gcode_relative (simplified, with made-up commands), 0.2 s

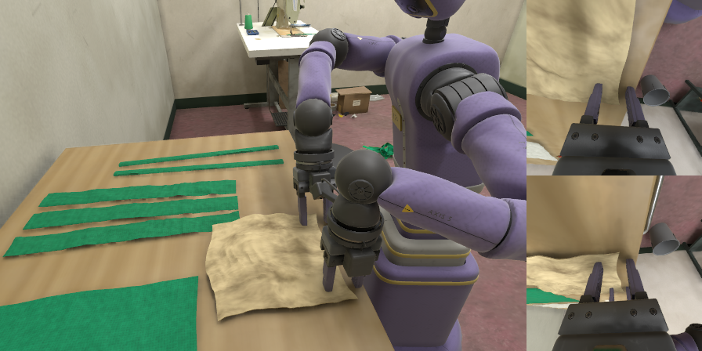R 317 223 15, -5 33 -94, -98 -19 -2, 34. L 291 363 13, 3 1 -100, -98 -19 -3, 34. Camera 387 685 401, 4 -84 -54, -100 -3 -3

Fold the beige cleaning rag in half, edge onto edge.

T1 G91 G1 X0.6 Y-0.5 Z-0.4 A0.2 B-0.1 C-0.2 S27.0
T2 G91 G1 X1.5 Y0.1 Z-0.7 A0.0 B0.0 C0.0 S26.9
